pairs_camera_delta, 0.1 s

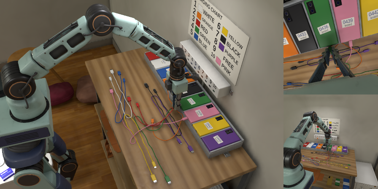R 161 47 1396, 6 69 72, 36 66 -66, 11. Base. Camera 1087, -1 -70 -71

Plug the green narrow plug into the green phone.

position x=+8 y=-2 z=+2 rotation rx=+0.2 ry=+0.3 rz=-0.3 grip=-11
